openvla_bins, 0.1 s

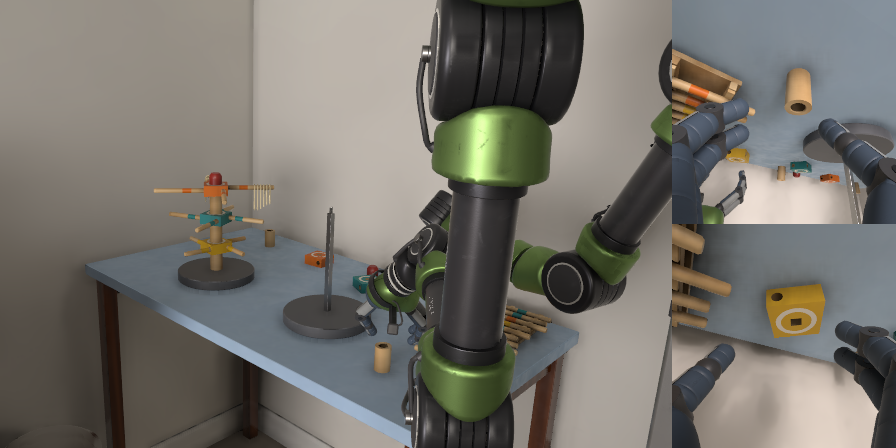R 293 135 1454, 1 68 73, -99 -7 8, 81, tips 0 -49 146, 12 49 147, -12 49 147. L 103 196 1143, 6 69 72, -99 -7 15, 56, tips 0 37 146, 12 -36 147, -12 -36 147. Base. Camera 582, 4 -96 -26

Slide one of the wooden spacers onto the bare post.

128 133 129 128 128 128 165 128 128 128 128 128 128 128 128 128 128 133 129 128 128 128 114 128 128 128 128 128 128 128 128 128 128 128 128
